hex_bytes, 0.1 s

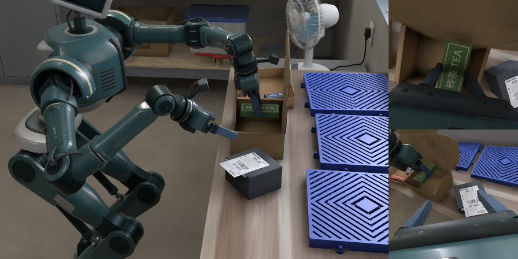R 60 769 1365, 73 57 38, 46 0 -89, 110. L 180 824 1567, 29 96 -4, -10 -1 -99, 55. Base. Camera 948, -1 50 87, 100 2 0

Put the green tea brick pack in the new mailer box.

800800800800800800000800800800800800800965800800800
